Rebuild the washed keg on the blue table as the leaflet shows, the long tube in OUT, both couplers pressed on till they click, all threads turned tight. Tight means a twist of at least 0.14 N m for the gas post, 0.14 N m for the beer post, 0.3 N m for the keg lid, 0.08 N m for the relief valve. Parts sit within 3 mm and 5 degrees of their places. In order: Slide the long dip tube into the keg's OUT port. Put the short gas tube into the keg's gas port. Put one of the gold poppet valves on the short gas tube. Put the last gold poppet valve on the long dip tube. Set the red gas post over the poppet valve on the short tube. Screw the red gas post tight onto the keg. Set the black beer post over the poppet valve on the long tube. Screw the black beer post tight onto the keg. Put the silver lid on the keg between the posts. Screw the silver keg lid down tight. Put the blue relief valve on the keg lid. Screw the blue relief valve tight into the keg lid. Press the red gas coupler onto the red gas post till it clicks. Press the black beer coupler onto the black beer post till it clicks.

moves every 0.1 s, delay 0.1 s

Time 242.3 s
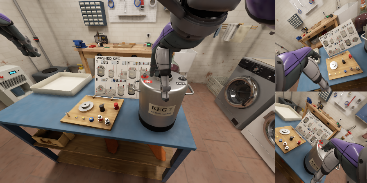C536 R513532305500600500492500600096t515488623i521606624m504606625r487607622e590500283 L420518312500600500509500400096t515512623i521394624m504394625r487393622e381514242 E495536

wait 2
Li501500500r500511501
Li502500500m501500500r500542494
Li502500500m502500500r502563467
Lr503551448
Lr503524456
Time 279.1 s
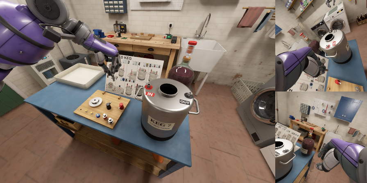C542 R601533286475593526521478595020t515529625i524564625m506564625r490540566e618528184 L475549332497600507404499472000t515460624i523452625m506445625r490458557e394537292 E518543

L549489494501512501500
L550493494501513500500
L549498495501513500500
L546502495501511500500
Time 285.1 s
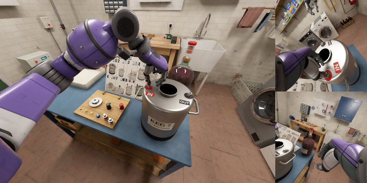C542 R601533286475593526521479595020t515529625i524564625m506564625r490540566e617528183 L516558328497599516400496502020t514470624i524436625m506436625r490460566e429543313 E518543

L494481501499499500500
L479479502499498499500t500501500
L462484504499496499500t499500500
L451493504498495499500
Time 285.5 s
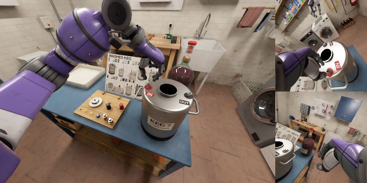C542 R601533286475593526521479595020t515529625i524564625m506564625r490540566e617528183 L510551329497599514400497500022t516472624i524436625m506436625r490460566e426541313 E518543

L447499505498495499500e453498477
L448505505498495500500
L449509505498495500500
L450514506498496500500
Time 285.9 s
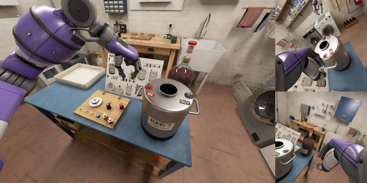C542 R601533286475593526521479595020t515529625i524564625m506564625r490540566e617528183 L487552331497599511400498492021t515472624i524436625m506436625r490460566e408540303 E518543

L450519506497496500500
L453522505497495499500
L453525505498495499500m501499500
L455527505498495500500
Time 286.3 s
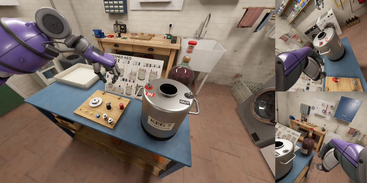C542 R601533286475593526521478595020t515529625i524564625m506564625r490540566e617528183 L464562333499600508401500485021t515472624i524436625m506436625r490460566e388538283 E518543

L455530506498495500500
L457531506498495500500
L457531505498495500500
L458531505498495500500
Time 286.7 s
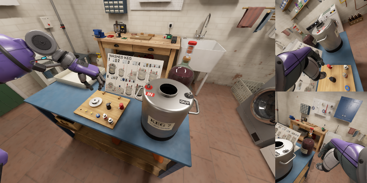C542 R601533286475593526521479595020t515529625i524564625m506564625r490540566e617528183 L447573335499600505402500478022t515472624i524436625m507435625r490460566e381532272 E518543

L458532505498495499500
L458533505499495499500
L460534505499496500500
L465539504498496500500
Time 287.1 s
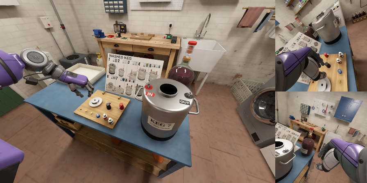C542 R601533286475593526521479595020t515529625i524564625m506564625r490540566e617528183 L426589337500600502405500470022t515472624i524436625m507435625r490460566e378526265 E518543

L471543504498496500500
L479546503499497500500
L488544502
L494537501
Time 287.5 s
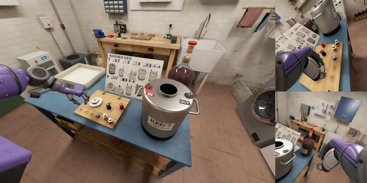C542 R601533286475593526521479595020t515529625i524564625m506564625r490540566e617528183 L417606339500600500406500466022t515472624i524436625m507435625r490460566e379529267 E518543

L498527500
L500515499
hold
hold
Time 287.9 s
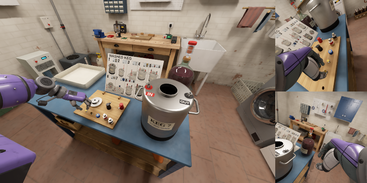C542 R601533286475593526521479595020t515529625i524564625m506564625r490540566e617528183 L416616338500600500406500466022t515472624i524436625m507435625r490460566e380534269 E518543

hold
L500507501
L500514501
L500516501
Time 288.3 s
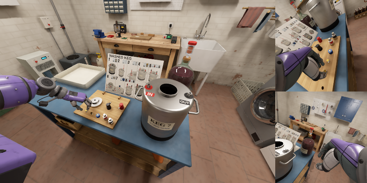C542 R601533286475593526521479595020t515529625i524564625m506564625r490540566e617528183 L416619339500600500406500466022t515472624i524436625m507435625r490460566e380536270 E518543

L500513500
hold
L500502500
L500500500
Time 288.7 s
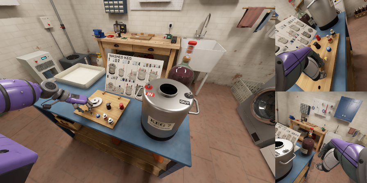C542 R601533286475593526521479595020t515529625i524564625m506564625r490540566e617528183 L416623339500600500406500466022t515472624i524436625m507435625r490460566e381538271 E518543

Lt500495500i500504500m500504500
hold
Lt500495500i500505500m500505500
Lt500495500i500505500m500505500
Lt500495500i500505500m500505500
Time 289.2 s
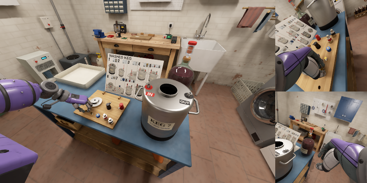C542 R601533286475593526521479595020t515529625i524564625m506564625r490540566e617528183 L416623339500600500406500466011t515466625i524441625m507440625r490460566e381538271 E518543

Lt500495500i500505500m500505500
Lt499500500i500505500m499500500
Li500505500
Lt500494498i499501499m500503499
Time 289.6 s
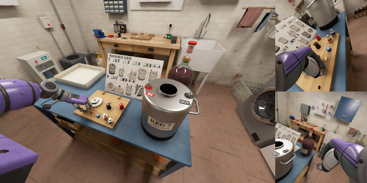C542 R601533286475593526521479595020t515529625i524564625m506564625r490540566e617528183 L416623339500600500406500466006t515465625i524446626m506442626r490460566e381538271 E518543

Lt501488496i499501498m500505498r500500498
L500498500t502491498i499500499m500504499r500500497
L500495500t501492498i500502499
L500491500i499503499m500504498r500500497
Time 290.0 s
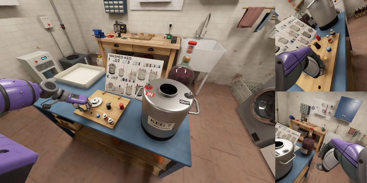C542 R601533286475593526521479595020t515529625i524564625m506564625r490540566e617528183 L416622339500600500406500466004t516462624i524445625m506442626r490460563e381537271 E518543

L500488500i499504499m500505498r500500497
L500486500
L500486500t500492498r500500497
L500489500
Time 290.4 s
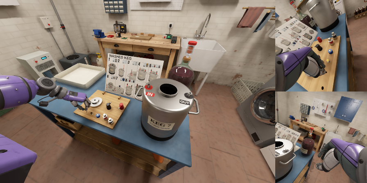C542 R601533286475593526521479595020t515529625i524564625m506564625r490540566e617528183 L416616339500600500406500466004t515463625i523446625m506443626r490460560e380534269 E518543

Lr500499498
Lt501491497m499505498r500499498
hold
L500500500r500499498
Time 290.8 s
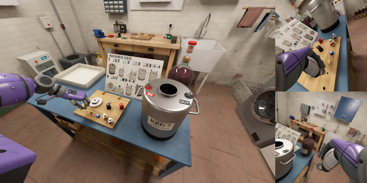C542 R601533286475593526521479595020t515529625i524564625m506564625r490540566e617528183 L416615339500600500406500466003t516462625i523445625m506443626r490459558e380534269 E518543

L500494500t500491497i499504498m500506497
L500482500r500499499
L502469500
L505460500
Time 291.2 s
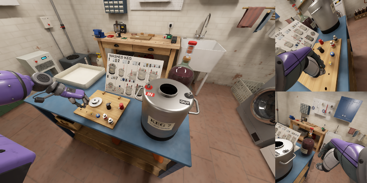C542 R601533286475593526521479595020t515529625i524564625m506564625r490540566e617528183 L416607339500600500406500466003t516462625i523446625m506443625r490457556e379531267 E518543

L511455498
L520456497500501500500e497492492
L530459497
L536464497t500490497
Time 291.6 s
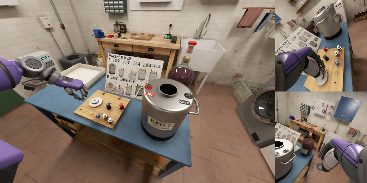C542 R601533286475593526521479595020t515529625i524564625m506564625r490540566e617528183 L425588338500600501406500467003t516462625i523446625m506443625r490457556e378527264 E518543

L539469495
L541469495500501499500
L542468495
L541469496
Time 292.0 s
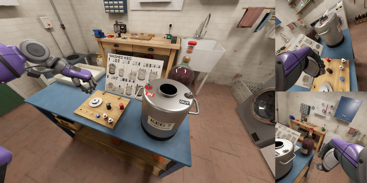C542 R601533286475593526521479595020t515529625i524564625m506564625r490540566e617528183 L440576336500600501405500468003t516462625i523446625m506443625r490457556e379528267 E518543

L541469496500500499500
L542469495
L542471495500501499500
L543472495
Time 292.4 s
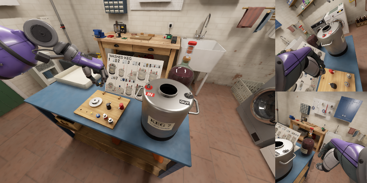C542 R601533286475593526521479595020t515529625i524564625m506564625r490540566e617528183 L458563334500600501405501468003t516462625i523446625m506443625r490457556e383535277 E518543

L543474495e529509537
L546476495e532505537
L548480495500501499500e537502537
L549484494e537501533
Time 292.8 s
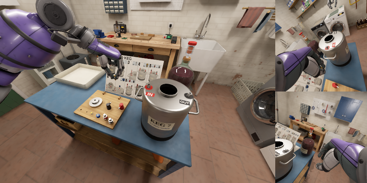C542 R601533286475593526521479595020t515529625i524564625m506564625r490540566e617528183 L478552332501600501405501469003t516462625i523446625m506443625r490457556e396540293 E518543

L550489494
L551494494t499491497m500506497
L549500494500501499500
L545503495
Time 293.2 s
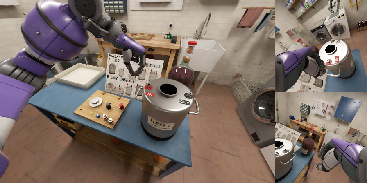C542 R601533286475593526521479595020t515529625i524564625m506564625r490540566e617528183 L502548329501600501405501470003t515462625i523446625m506443625r490457556e418540309 E518543

L532508497
L517513498
L506513499
hold
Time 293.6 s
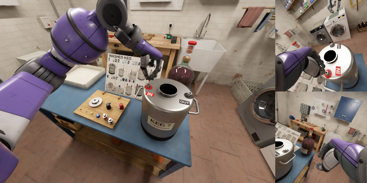C542 R601533286475593526521479595020t515529625i524564625m506564625r490540566e617528183 L512552328501600501405502470003t515462625i523446625m506443625r490457556e424541312 E518543

hold
hold
L498503501500500499500
L497505501
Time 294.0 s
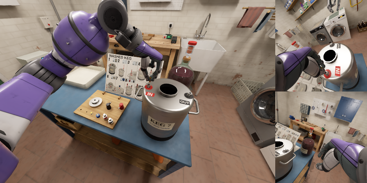C542 R601533286475593526521479595020t515529625i524564625m506564625r490540566e617528183 L512552328502600501405502470003t515462625i523446625m506443625r490457556e424542312 E518543

L498506501i500503499m500507497
L500505500
L501505500
L500505500
